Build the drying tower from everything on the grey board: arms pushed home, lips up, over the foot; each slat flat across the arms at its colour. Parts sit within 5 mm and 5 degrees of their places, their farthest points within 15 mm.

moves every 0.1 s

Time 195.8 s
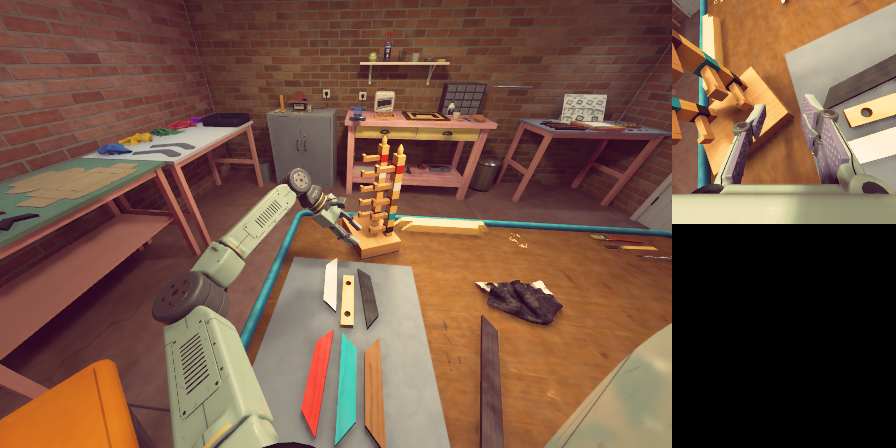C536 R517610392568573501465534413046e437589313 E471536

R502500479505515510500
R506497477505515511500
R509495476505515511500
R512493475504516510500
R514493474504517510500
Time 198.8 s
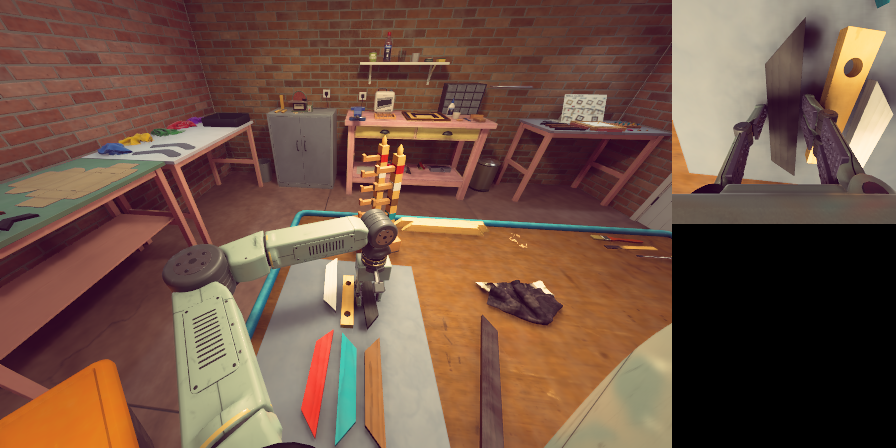C536 R527636353500600500400500495043e443577318 E471536

R500500500500500500460
R500500500500500500460
hold
hold
hold
hold
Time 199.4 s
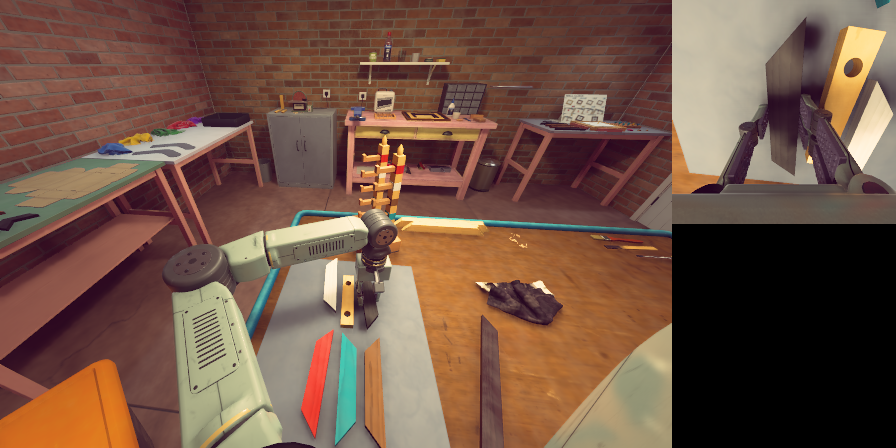C536 R527636353500600500400500495036e443577318 E471536

R500485502
R501471507500500499500
R503468520501499496500
R505472533502497493500
R503478542503496491500
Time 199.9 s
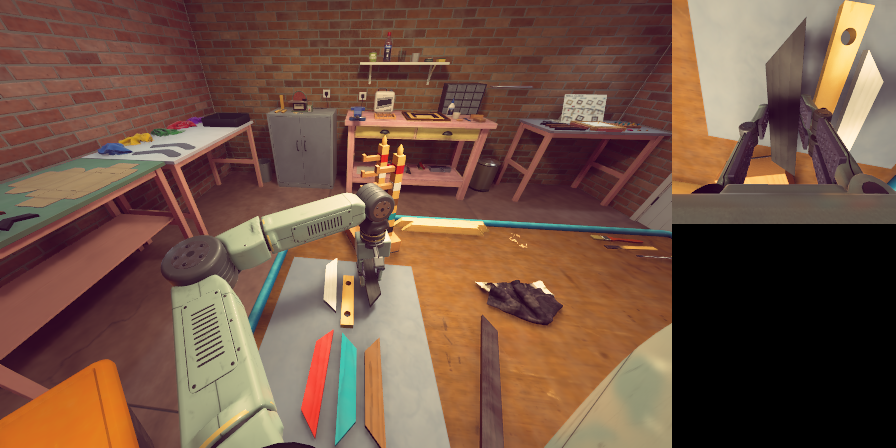C536 R528622363507600502401507492036e445572319 E471536

R501483547503496491500
R497488548503495491500
R494490548502494492500
R490492547502494492500
R488492549502494492500
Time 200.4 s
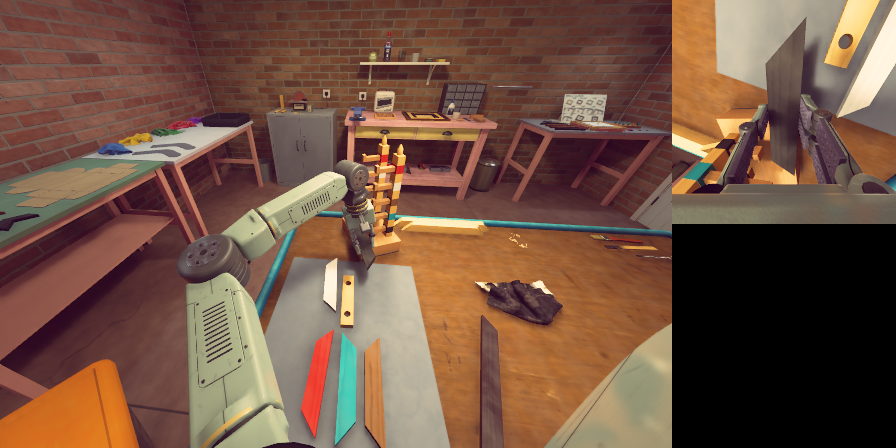C536 R525615390523597506404524483036e449574322 E471536

R487493547502494493500
R486492548502493493500
R485493547501493492500
R487493545501494492500
R500495535502496495500
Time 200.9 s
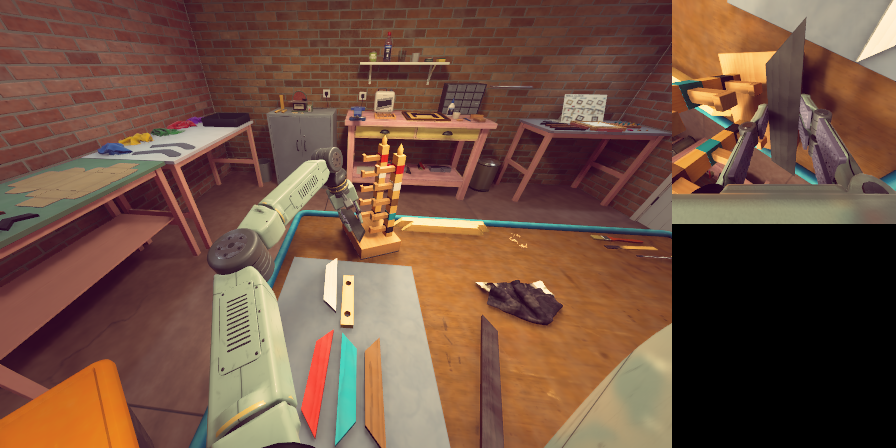C536 R518611414536593510411537473036e459574327 E471536

R513497525502498497500
R512499513
R505500504501499500500
hold
hold
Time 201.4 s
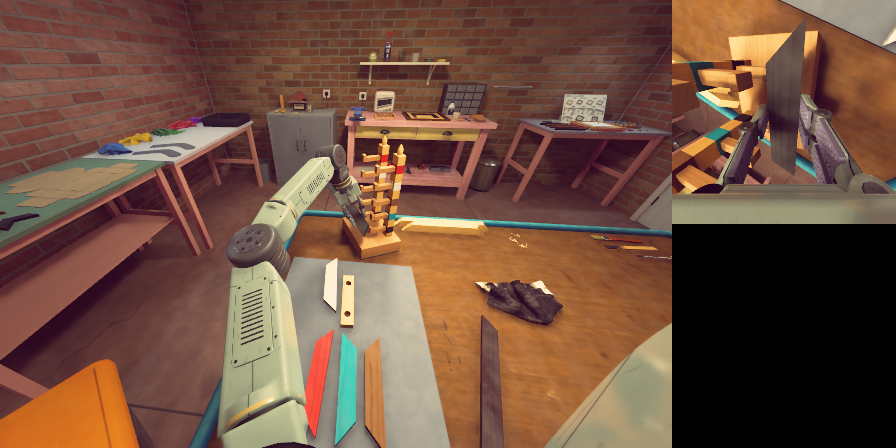C535 R522611419537592512412539472036e467573330 E471536

hold
hold
R512500504
R525500508
R531500509
R528500508
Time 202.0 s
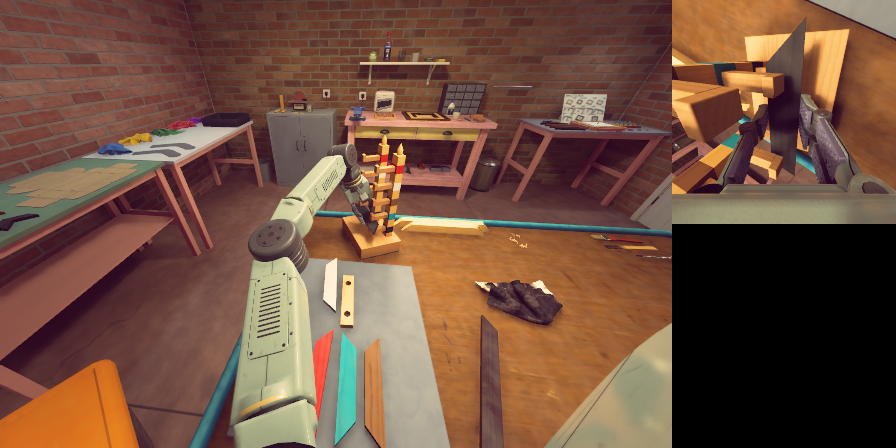C536 R530611422537592511412539472036e476572332 E471536

R520501506
R514503505
R507506503
R502509501
R500506500
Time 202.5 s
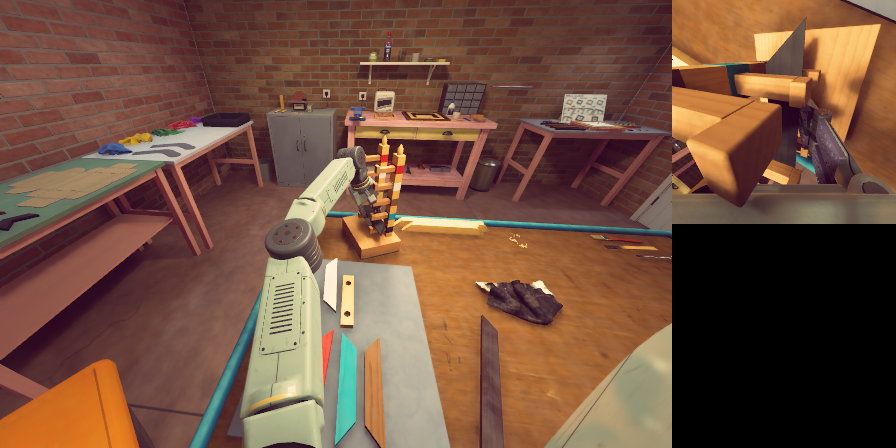C536 R537614424537592512412539472036e483573333 E471536

hold
hold
R500500500500500500510
R500500500500500500509
hold
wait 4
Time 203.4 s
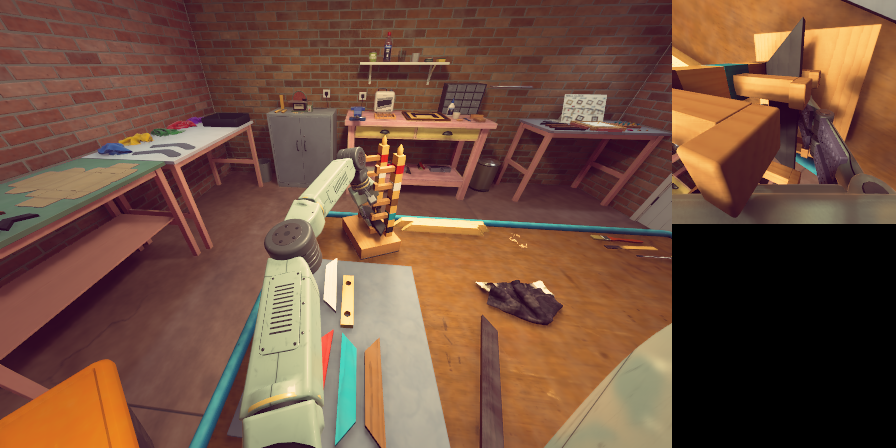C536 R537614424537592512412539472043e483573333 E471536

hold
R498496500
R495487499
R495484498
hold
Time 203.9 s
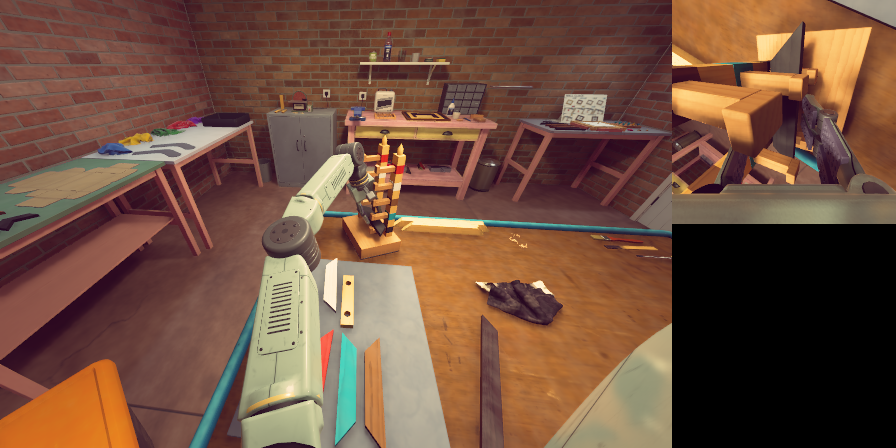C536 R536610424537592512412539472045e482571333 E471536

hold
hold
hold
R486500496
R472500491
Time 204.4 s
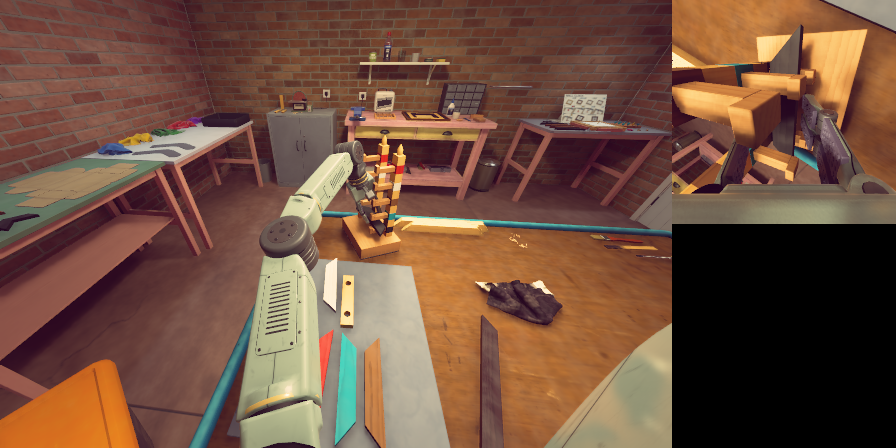C536 R533609423537592512412539472045e479571333 E471536

R463500488
R462500484
R470500474
R482500464
R491500465
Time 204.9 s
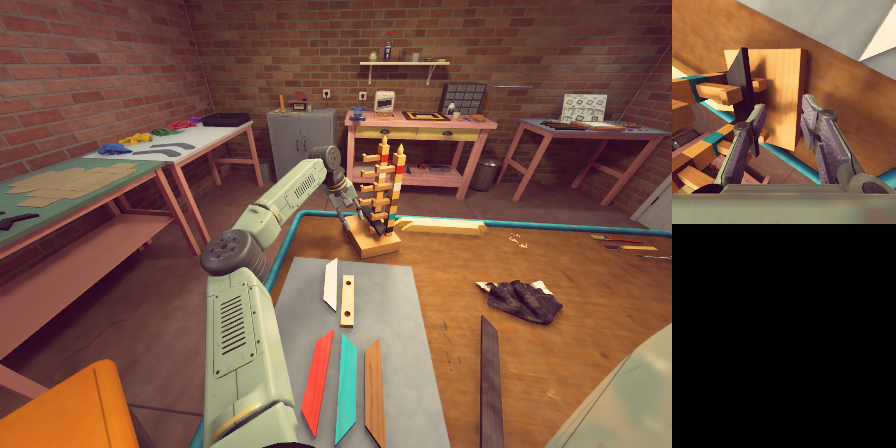C536 R517609410537592513412539472045e454574324 E471536

R495500472
R498500484
hold
hold
hold
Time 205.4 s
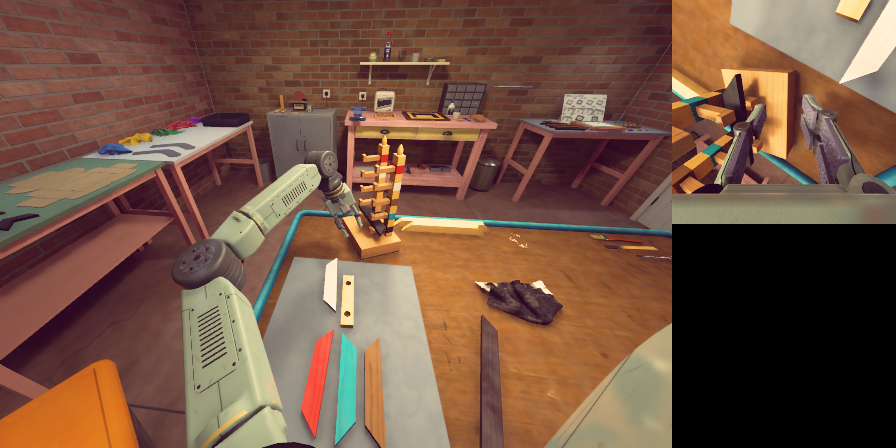C536 R515609403537592512412539472045e447575320 E471536

hold
hold
B496502500
B486507500
B472513500
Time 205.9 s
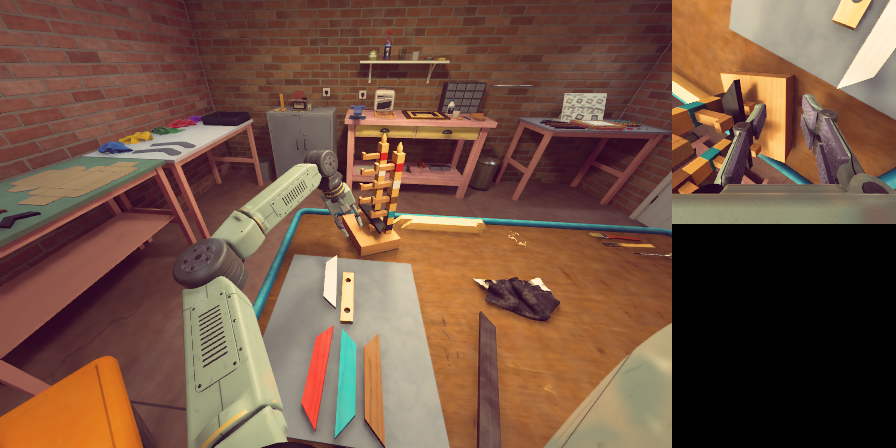C536 R516610403537592512412539472045e447575320 E471536

B460519500
B453522500
B452523499
B456521499
B463518500
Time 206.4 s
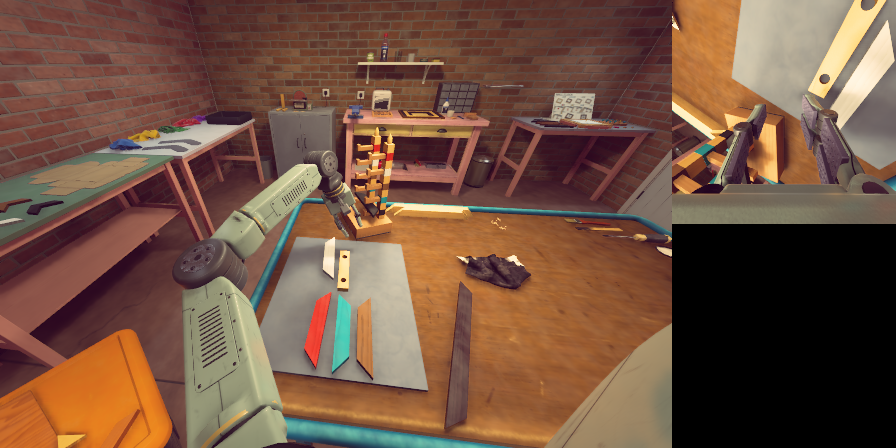C535 R516609403537592512412539472045e447575323 E471536

B476511500
B491504500
hold
hold
hold
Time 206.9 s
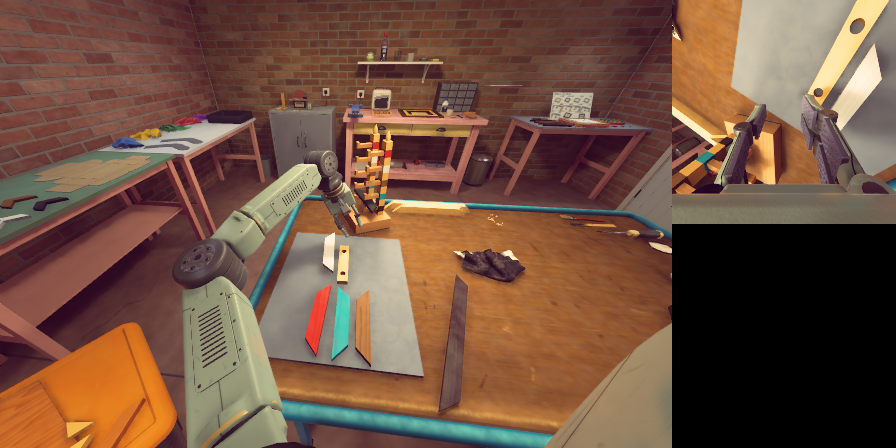C536 R516609403537592512412539472045e447575320 E471536

hold
hold
hold
R498503483499502503497
R496507465499505506497
R494509455499507508500
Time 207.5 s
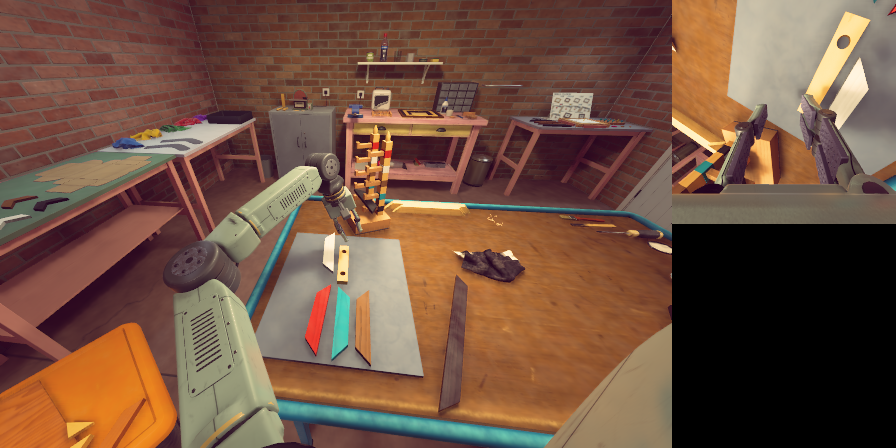C536 R515611396534594510410535475042e443575318 E471536

R494510450498508508500
R494511449498508508500
R493512448497509509500
R493512448497509509500
R493512447498510509500
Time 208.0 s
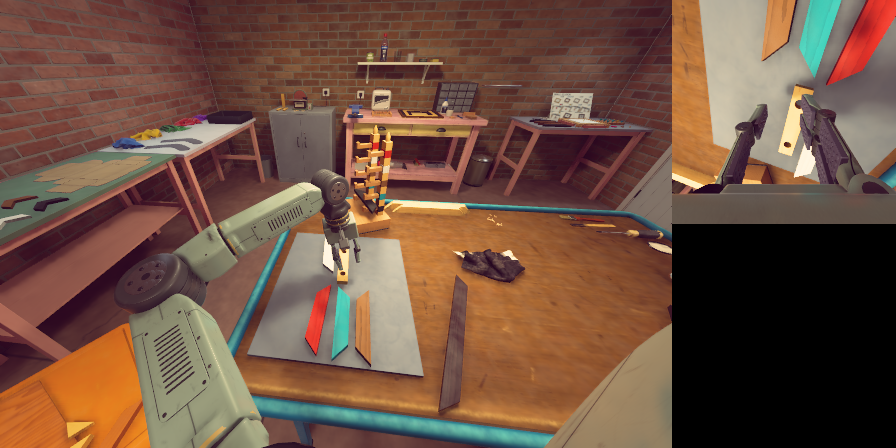C536 R511617368519598504403519489042e432574308 E471536

R493510447498509508500
R493509446498509508500
R493508447498509509500
R493509449499508509500
R494516462499506507500
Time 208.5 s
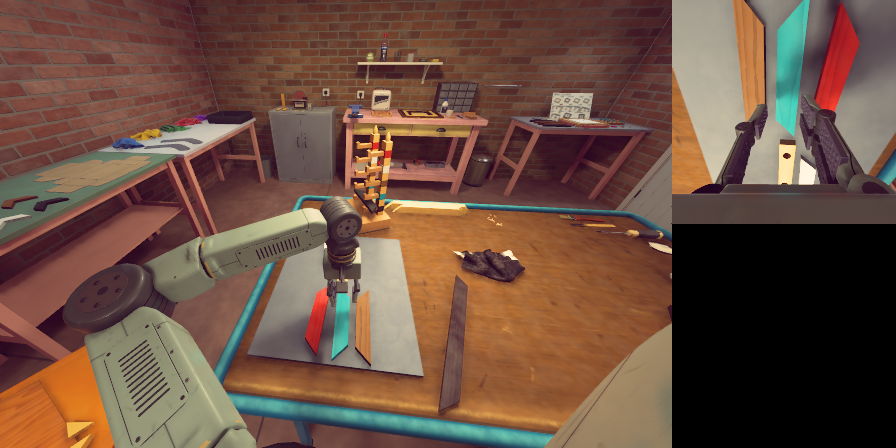C536 R508621342505600501400505503042e425571300 E471536

R497521476499504504500
R499516488
hold
R500500500499500500500
hold
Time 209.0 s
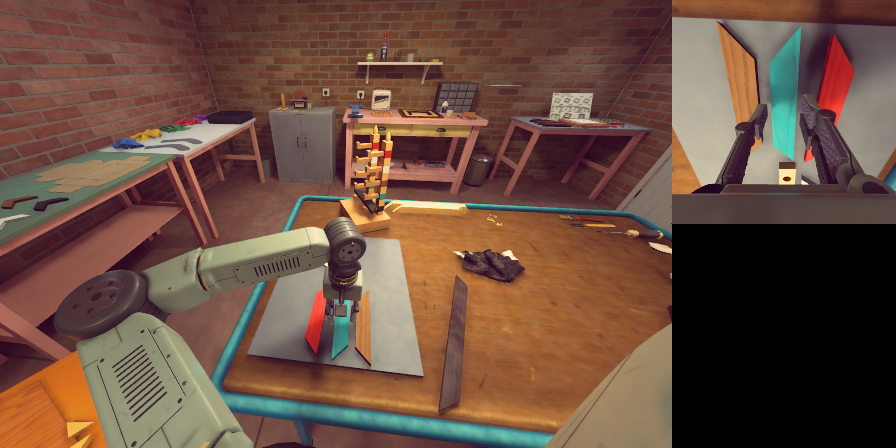C535 R507628333500600500400500508042e423573299 E471536

R500501500
R500508500
R500515500
R500517500
R500515500
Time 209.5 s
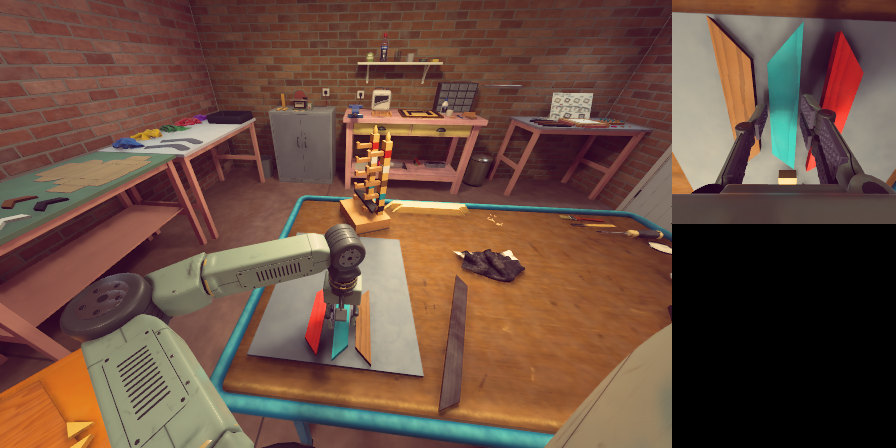C536 R507632333500600500400500508042e423575299 E471536

R500509500
hold
hold
R500500500500500500460
R500500500500500500460
R500500500500500500460
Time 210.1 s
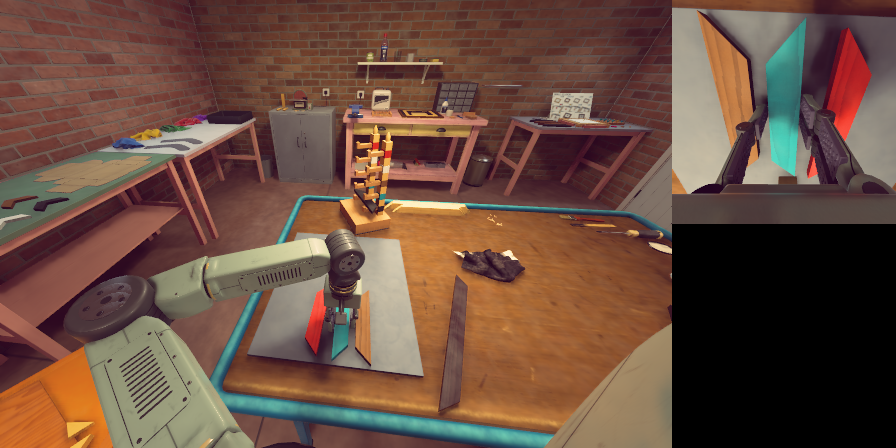C536 R507636333500600500400500508039e423576299 E471536

R500500500500500500461
hold
hold
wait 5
R500500501
hold
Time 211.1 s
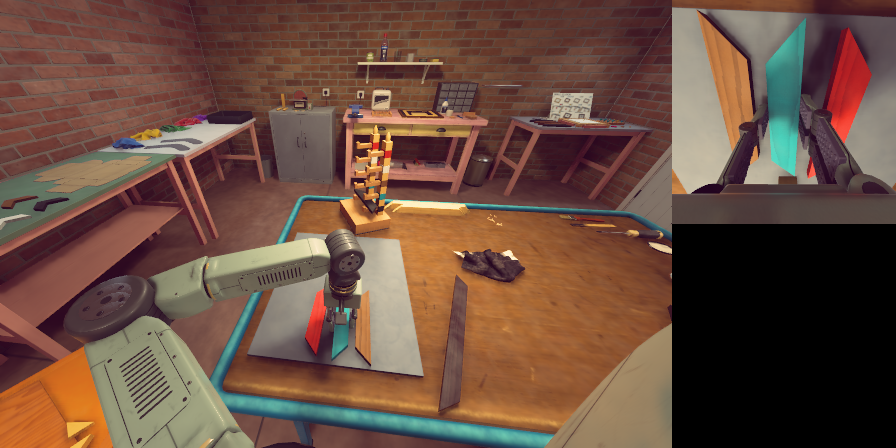C536 R507636333500600500400500508036e423576299 E471536

hold
hold
R500490500
R500479500
R500470500
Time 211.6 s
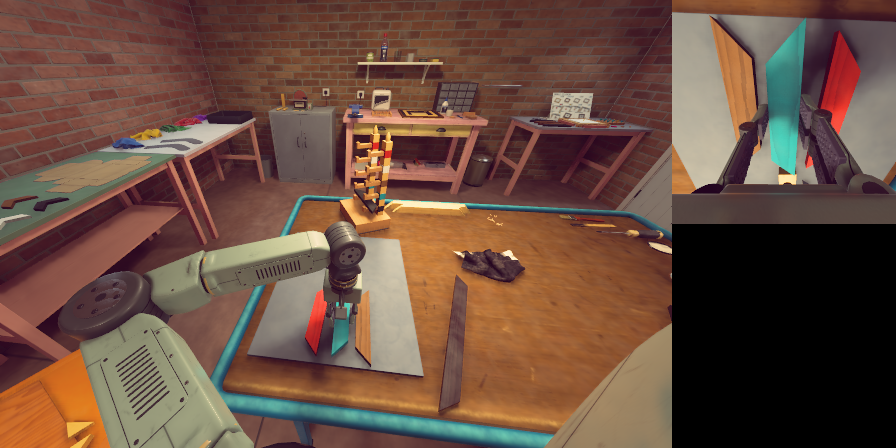C536 R507631333500600500400500508036e423574299 E471536

R500467500e503486501
R500470500e503488501
R501478500
R501488500
hold
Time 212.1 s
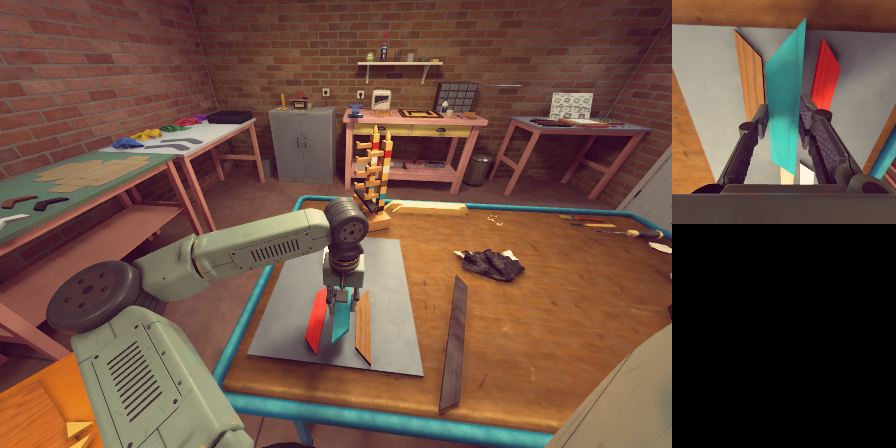C535 R507617333500600500400500508036e424568299 E471536

hold
hold
B503498498
B509491493
B516483486
B524474479
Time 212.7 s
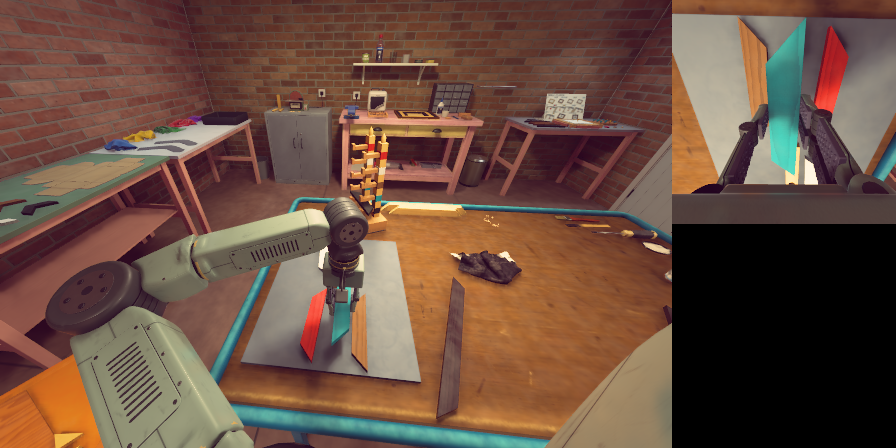C535 R507617334500600500400500508036e424568299 E471536

B530468474
B533464471
B533464470
B533465470
B529469474
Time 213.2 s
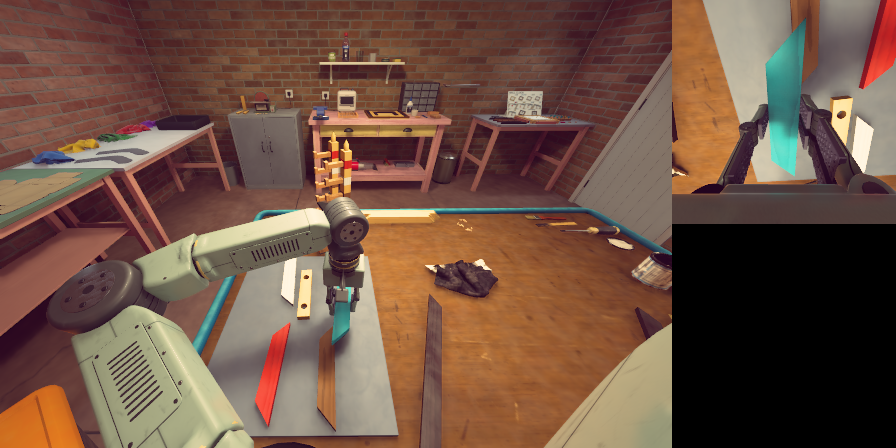C536 R507618333500600500400500508036e424568299 E471536

B524474479
B516483486
B508492493
hold
hold
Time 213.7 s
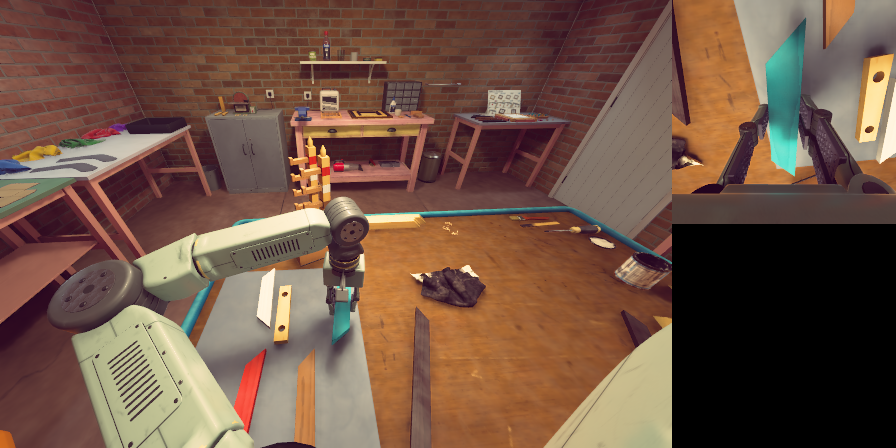C536 R507618333500600499400500508036e424568299 E471536

hold
hold
hold
hold
R491496513500497498500
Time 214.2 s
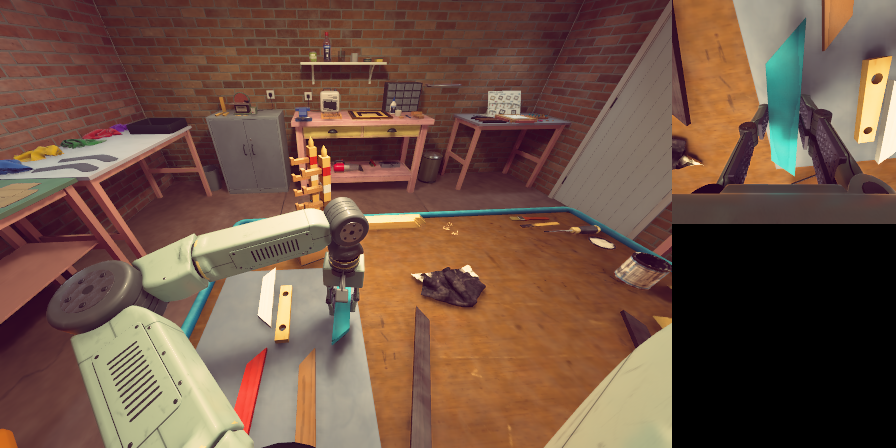C535 R507618333500600500400500508036e424568299 E471536

R481492527500493496500
R474489535500491495500
R472488538501490495500
R472488539502490494500
R472488541502490494500
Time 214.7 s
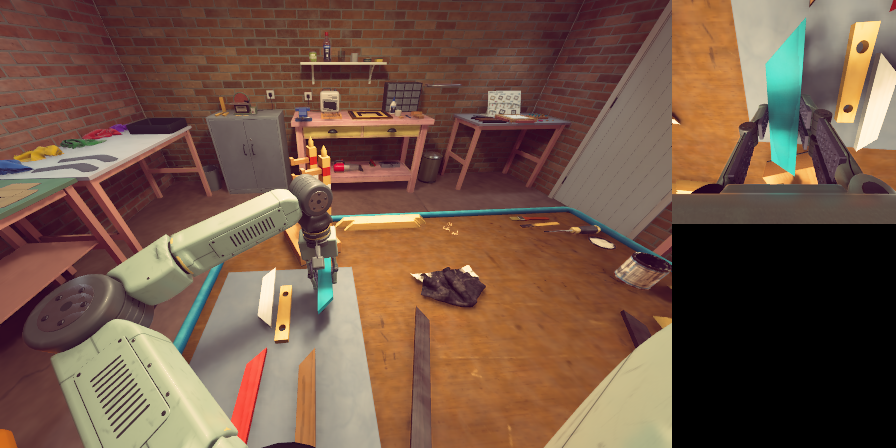C536 R494612352510600501401510491036e420570294 E471536

R472488541502490493500
R473487540502489493500
R474487540502489493500
R474488541502490493500
R474488542502490493500
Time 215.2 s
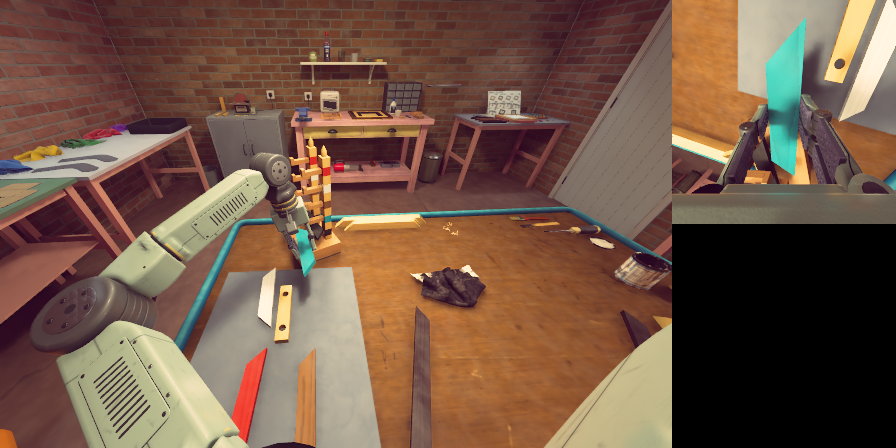C535 R479605374523597506407524473036e421572295 E471536

R474488543503490493500
R475488543503491494500
R476489542503492495500
R477489543504493496500
R481489544504494496500
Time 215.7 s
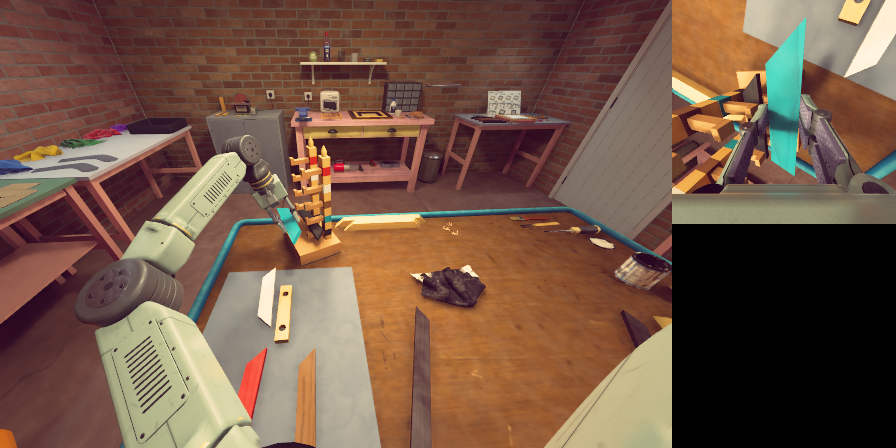C536 R464599398533593514416536460036e429570304 E471536

R497492537503496498500
R511495528502497500500
R512497516
R505498505501500500500
hold
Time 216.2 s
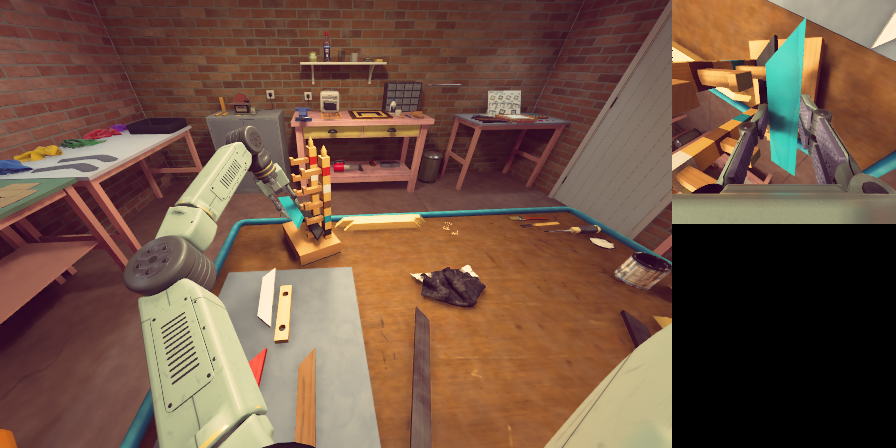C536 R465596410534592518419539457036e438567313 E471536

hold
hold
hold
R501500499
hold
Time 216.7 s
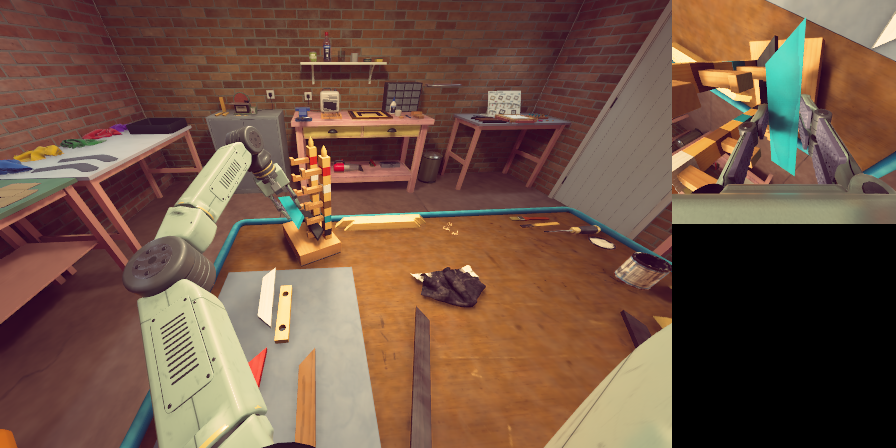C536 R465596410535592518419539457036e438567312 E471536

hold
hold
R512500506
R523500512
R527501514
R526501513
